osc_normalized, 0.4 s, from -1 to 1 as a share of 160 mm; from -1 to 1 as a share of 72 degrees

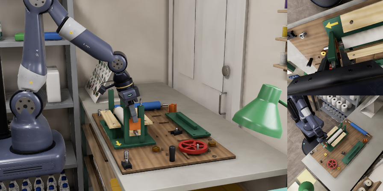R 433 -61 1008, 25 0 -97, 0 100 0, 33. Base. Camera 111 -1284 1415, 28 93 -25, 96 -29 -1

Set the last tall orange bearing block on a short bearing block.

[0.026, 0.029, 0.412, -0.001, 0.000, 0.007, 0.31, 0.000, 0.000, 0.000]
